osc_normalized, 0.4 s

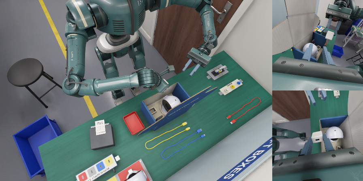R 453 2 250, -8 58 -81, 99 12 -1, 35. L 465 154 247, 32 -90 -29, -94 -33 -1, 32. Base. Camera 692 -306 897, -37 24 -90, 51 86 2

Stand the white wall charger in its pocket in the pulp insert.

[0.099, -0.110, -0.089, -0.277, 0.044, -0.739, 0.48, 0.508, 0.375, 0.185, 0.503, 0.109, -0.306, 0.41, 0.000, 0.000, 0.000]
